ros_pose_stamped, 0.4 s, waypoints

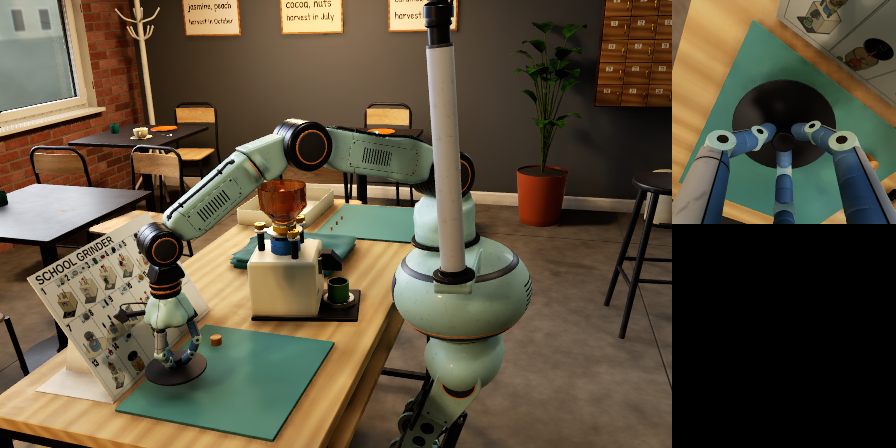R 445 493 74, 0 0 -100, 7 -100 0, 19, tips 0 -18 146, 15 9 146, -15 9 146. Base. Camera -233 1433 738, 31 -89 -33, -95 -31 -3
pose: {position: {x: 0.4450, y: 0.4931, z: 0.0742}, orientation: {x: 0.999, y: 0.035, z: 0.001, w: 0.002}}
gripper: {position: 0.0191}
thumb: {thumb_x: 0.0000, thumb_y: -0.0181, thumb_z: 0.1459}
index: {index_x: 0.0152, index_y: 0.0086, index_z: 0.1458}
middle: {middle_x: -0.0147, middle_y: 0.0086, middle_z: 0.1462}
base: {forward: 0.0000, left: 0.0000, turn_left: 0.000}

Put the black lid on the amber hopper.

pose: {position: {x: 0.4375, y: 0.4476, z: 0.1650}, orientation: {x: 1.000, y: 0.029, z: -0.003, w: -0.002}}
gripper: {position: 0.0043}
thumb: {thumb_x: 0.0000, thumb_y: 0.0019, thumb_z: 0.1349}
index: {index_x: -0.0089, index_y: -0.0054, index_z: 0.1297}
middle: {middle_x: 0.0103, middle_y: -0.0074, middle_z: 0.1292}
